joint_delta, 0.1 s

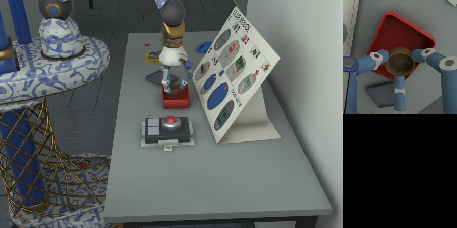R joints 16 39 -39 111 35 44 126, 360 -313 58, 0 1 -100, -93 36 0, 39, tips 0 -27 146, 24 14 146, -25 14 146. Torso joints 519. Base. Camera -86 -1375 701, 32 77 -55, 92 -39 -1

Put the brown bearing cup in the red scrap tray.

R515522520503521474482485t500510496i487493495m513493495 B500500500
